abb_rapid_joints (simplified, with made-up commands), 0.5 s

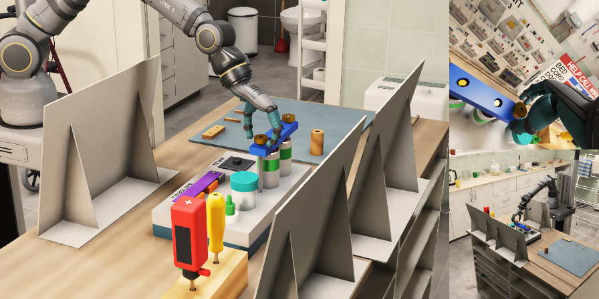R joints -28 39 -31 85 12 26 14, 628 30 183, 0 0 -100, 97 -25 0, 42, tips 12 12 104, 20 67 106, 5 66 106. Torso joints 583. Base. Camera 1129 -1123 689, -42 82 -39, 89 45 -1
MoveAbsJ [-27.5,39.1,-30.9,84.9,12.4,25.6,13.8], v10, fine, tool0;
g_MoveTo 41.9;
Set_thumb [11.9,12.0,104.4];
Set_index [20.3,66.7,105.7];
Set_middle [5.0,66.2,105.5];
Set_torso [582.6];
Set_base [0.0,0.0,0.0];

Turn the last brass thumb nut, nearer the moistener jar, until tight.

MoveAbsJ [-25.0,43.6,-29.8,77.5,13.3,28.3,13.8], v60, fine, tool0;
g_MoveTo 42.2;
Set_thumb [12.1,11.4,104.4];
Set_index [20.2,67.1,105.7];
Set_middle [5.0,66.5,105.5];
Set_base [0.1,-0.2,0.0];
